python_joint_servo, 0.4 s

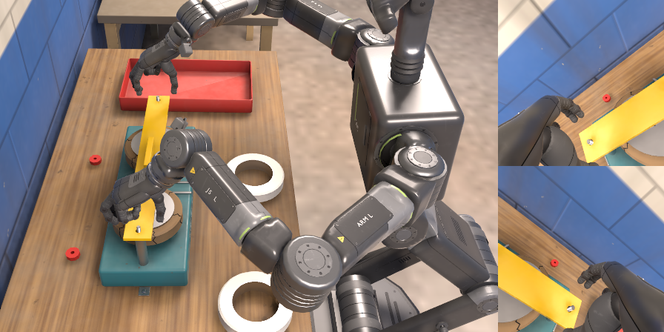R joints 103 49 -87 99 68 -74 52, 575 -222 1001, 1 0 -100, 100 1 1, 72, tips 15 3 124, 24 90 125, 6 90 125, -10 40 66, -21 39 59. L joints 96 48 -78 100 63 -79 52, 571 219 1001, 1 1 -100, -100 -1 -1, 72, tips 15 -3 124, 23 -90 125, 7 -90 125, -10 -40 66, -21 -39 60. Torso joints 242. Base. Camera 396 987 1851, -4 -73 -68, -100 2 4
right.servo_j([1.798, 0.850, -1.524, 1.721, 1.180, -1.290, 0.914])
right.gripper.move(0.072)
right.move_thumb(0.015, 0.003, 0.124)
right.move_index(0.024, 0.090, 0.125)
right.move_middle(0.006, 0.090, 0.125)
right.move_ring(-0.010, 0.040, 0.066)
right.move_little(-0.021, 0.039, 0.059)
left.servo_j([1.684, 0.838, -1.366, 1.743, 1.108, -1.385, 0.912])
left.gripper.move(0.072)
left.move_thumb(0.015, -0.003, 0.124)
left.move_index(0.023, -0.090, 0.125)
left.move_middle(0.007, -0.090, 0.125)
left.move_ring(-0.010, -0.040, 0.066)
left.move_little(-0.021, -0.039, 0.060)
torso.move(0.242)
base.move(0.000, 0.000, 0.000)

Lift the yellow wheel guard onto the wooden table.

right.servo_j([1.729, 0.868, -1.546, 1.749, 1.120, -1.237, 0.947])
right.gripper.move(0.069)
right.move_thumb(0.015, 0.006, 0.124)
right.move_index(0.024, 0.088, 0.125)
right.move_middle(0.006, 0.088, 0.125)
right.move_ring(-0.010, 0.040, 0.065)
left.servo_j([1.614, 0.856, -1.388, 1.770, 1.055, -1.330, 0.938])
left.gripper.move(0.069)
left.move_thumb(0.015, -0.006, 0.124)
left.move_index(0.023, -0.087, 0.125)
left.move_middle(0.007, -0.087, 0.125)
left.move_ring(-0.010, -0.041, 0.066)
torso.move(0.244)
